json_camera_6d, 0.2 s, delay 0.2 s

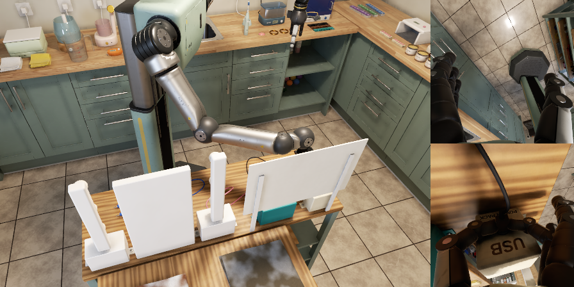R 363 171 1210, 27 82 51, 93 -36 10, 10, tips 0 -14 128, 23 77 145, 0 14 130, -23 78 145. L 391 -519 1575, -1 72 69, -30 66 -69, 126, tips 0 76 145, 23 -74 147, 0 -74 147, -23 -74 147. Base. Camera 994, 1 -72 -70
{"right": {"position": [0.363, 0.171, 1.210], "rotation": [-0.263, -0.450, 0.853, 0.927, -0.362, 0.095], "gripper": 0.010, "thumb": [0.000, -0.014, 0.128], "index": [0.023, 0.077, 0.145], "middle": [0.000, 0.014, 0.130], "ring": [-0.023, 0.078, 0.145]}, "left": {"position": [0.391, -0.519, 1.575], "rotation": [0.953, 0.220, -0.208, -0.303, 0.659, -0.689], "gripper": 0.126, "thumb": [0.000, 0.076, 0.145], "index": [0.023, -0.074, 0.147], "middle": [0.000, -0.074, 0.147], "ring": [-0.023, -0.074, 0.147]}, "base": [0.000, 0.000, 0.000]}

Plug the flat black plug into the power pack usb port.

{"right": {"position": [0.361, 0.172, 1.206], "rotation": [-0.254, -0.451, 0.855, 0.929, -0.360, 0.086], "gripper": 0.000, "thumb": [0.000, -0.015, 0.128], "index": [0.023, 0.077, 0.145], "middle": [0.000, 0.013, 0.130], "ring": [-0.023, 0.078, 0.146]}, "left": {"position": [0.391, -0.518, 1.574], "rotation": [0.953, 0.219, -0.209, -0.303, 0.660, -0.687], "gripper": 0.126, "thumb": [0.000, 0.076, 0.145], "index": [0.023, -0.074, 0.147], "middle": [0.000, -0.074, 0.147], "ring": [-0.023, -0.074, 0.147]}, "base": [0.000, 0.000, 0.000]}
